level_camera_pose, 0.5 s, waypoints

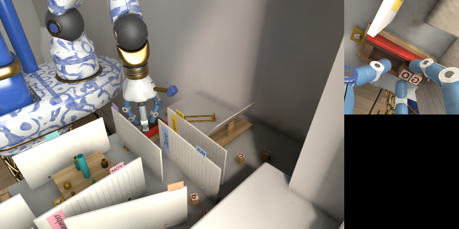R -96 413 537, 1 100 0, -76 1 -64, 29, tips 0 -25 147, 18 10 147, -19 10 147. Base. Camera 470, -3 59 81, 100 5 0
R476603384501600500424501436029t500500500i500500500m500500500 B500500500

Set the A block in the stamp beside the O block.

R483574381507600493460496409030i501501499m500501499
